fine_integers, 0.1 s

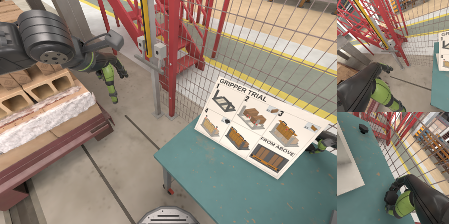R 429 -676 28, -2 -2 -100, 99 -13 -1, 38, tips 15 19 124, 24 72 125, 6 73 125, -10 40 64, -21 39 58. L 455 151 380, 1 -16 -99, -100 1 -1, 96, tips 15 12 123, 24 -106 124, 7 -106 126, -10 -40 66, -21 -39 60. Base. Head 0 50. Camera 99 -1 680, 64 0 -77, 0 -100 0
42922,-67582,2847,23600,20714,-378,3831,1531,1923,12435,2351,7163,12530,615,7346,12512,-1016,3987,6394,-2108,3912,5786,45529,15056,37975,21275,-21546,1784,9600,1483,1193,12309,2395,-10594,12424,668,-10612,12567,-1008,-3974,6565,-2130,-3900,5958,0,0,0,2,8718

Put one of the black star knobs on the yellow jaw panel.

42926,-67567,2736,23601,20722,-380,2265,1619,3685,12045,2249,6272,12335,613,6449,12216,-1018,3990,6141,-2004,3914,5446,45548,15041,37972,21270,-21542,1789,9600,1489,1132,12326,2361,-10535,12469,636,-10602,12559,-1013,-3983,6628,-2101,-3909,5952,-4,-3,0,7,8716
